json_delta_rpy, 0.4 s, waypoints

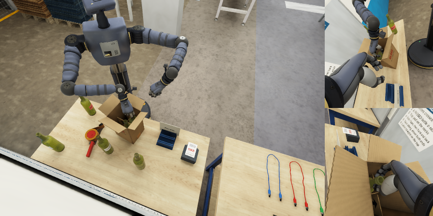R 506 37 295, 0 5 -100, 99 14 0, 21, tips 15 28 124, 23 62 125, 6 66 125, -10 43 56, -22 42 51. L 503 238 463, 1 5 -100, 9 100 5, 23, tips 15 -28 124, 23 -65 126, 6 -66 125, -10 -40 66, -22 -40 59. Base. Camera 1161 72 1320, -52 17 -84, 29 96 1

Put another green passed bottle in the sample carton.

{"right": {"position": {"x": 0.1, "y": -0.5, "z": -0.4}, "grip": 0.28, "thumb": {"thumb_x": 0.5, "thumb_y": -3.2, "thumb_z": 0.3}, "index": {"index_x": 0.2, "index_y": 3.7, "index_z": 0.4}, "middle": {"middle_x": 0.0, "middle_y": 3.2, "middle_z": 0.1}, "ring": {"ring_x": -0.1, "ring_y": 0.3, "ring_z": -0.2}, "little": {"little_x": 0.5, "little_y": -0.5, "little_z": 0.4}}, "left": {"position": {"x": 0.0, "y": -0.1, "z": 0.0}, "thumb": {"thumb_x": -0.4, "thumb_y": 0.0, "thumb_z": 0.0}, "index": {"index_x": 0.0, "index_y": 0.1, "index_z": 0.0}, "middle": {"middle_x": 0.0, "middle_y": -0.1, "middle_z": 0.0}, "ring": {"ring_x": 0.0, "ring_y": 0.0, "ring_z": -0.4}, "little": {"little_x": 0.1, "little_y": 0.0, "little_z": -0.2}}}
